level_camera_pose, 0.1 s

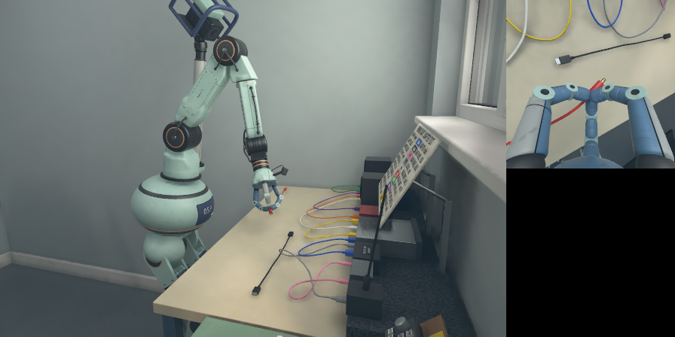R 49 397 1144, 17 84 -51, -89 -9 -45, 2, tips 0 -9 133, 6 3 130, -8 6 133. Base. Camera 487, -1 21 98, 100 3 0
R512599536517584449411491455002t500500500i500500500m500500500 B500500500

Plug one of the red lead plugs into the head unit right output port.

R523599532531583453426491434000t500507496i495497497m509493493
